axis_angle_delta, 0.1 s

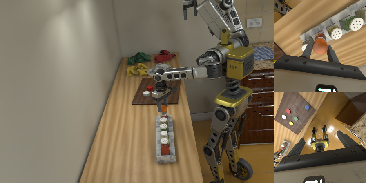R 391 -104 519, 0 0 -100, 0 -100 0, 110. L 111 568 155, 0 0 -100, -2 100 0, 46. Base. Camera -858 1551 974, 69 -57 -45, -68 -72 -13

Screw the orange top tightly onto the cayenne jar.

right position: 0.0 0.0 0.0
left position: 0.0 0.0 -0.2; rotation: -0.03 0.04 -1.00 0.1; gripper: 3.6
base: 0.0 0.0 0.0
